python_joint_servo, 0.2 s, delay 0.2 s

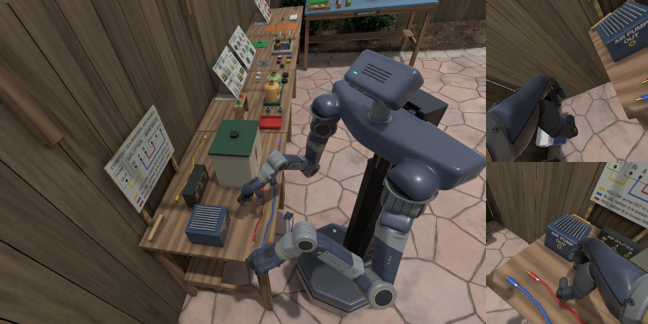R joints 40 13 -53 123 1 -85 42, 467 -133 943, 20 30 -93, 94 -31 10, 24, tips 16 18 107, 17 71 108, 6 43 74, -10 40 66, -21 39 60. L joints 38 42 -54 110 26 -88 15, 524 149 985, 14 3 -99, -95 29 -12, 25, tips 17 -19 107, 17 -72 107, 6 -44 75, -10 -40 66, -22 -39 60. Torso joints 588. Base. Camera 594 502 1868, -14 -69 -71, -93 33 -14
right.servo_j([0.690, 0.228, -0.929, 2.143, 0.010, -1.479, 0.729])
right.gripper.move(0.024)
right.move_thumb(0.016, 0.018, 0.107)
right.move_index(0.017, 0.071, 0.108)
right.move_middle(0.006, 0.043, 0.074)
right.move_ring(-0.010, 0.040, 0.066)
right.move_little(-0.021, 0.039, 0.060)
left.servo_j([0.659, 0.740, -0.937, 1.917, 0.457, -1.531, 0.259])
left.gripper.move(0.025)
left.move_thumb(0.017, -0.019, 0.107)
left.move_index(0.017, -0.072, 0.107)
left.move_middle(0.006, -0.044, 0.075)
left.move_ring(-0.010, -0.040, 0.066)
left.move_little(-0.022, -0.039, 0.060)
torso.move(0.588)
base.move(0.000, 0.000, 0.000)

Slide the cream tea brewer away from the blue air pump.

right.servo_j([0.690, 0.273, -0.866, 2.072, -0.179, -1.433, 0.891])
right.gripper.move(0.008)
right.move_thumb(0.017, 0.030, 0.106)
right.move_index(0.018, 0.062, 0.108)
right.move_middle(0.006, 0.044, 0.075)
left.servo_j([0.583, 0.632, -1.068, 1.928, 0.379, -1.308, 0.162])
left.gripper.move(0.008)
left.move_thumb(0.018, -0.030, 0.106)
left.move_index(0.018, -0.062, 0.108)
left.move_middle(0.006, -0.043, 0.075)
left.move_little(-0.021, -0.039, 0.061)
